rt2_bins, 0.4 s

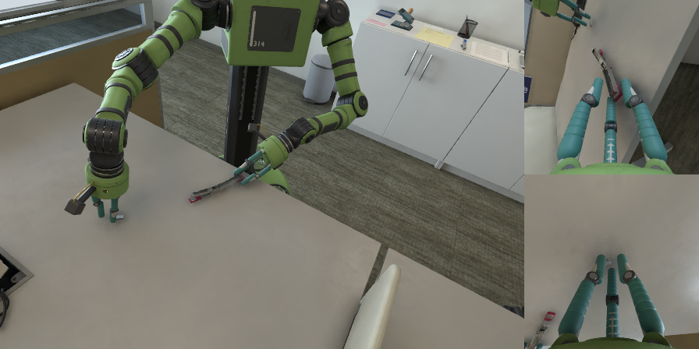R 565 -483 26, 0 -16 -99, -2 -99 16, 21. L 474 -149 27, 32 -85 -41, -88 -12 -46, 32. Camera 1090 -323 647, -68 26 -69, 24 96 13

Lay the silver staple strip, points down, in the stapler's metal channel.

0 128 128 121 128 128 128 202 128 128 128 128 128 128 175
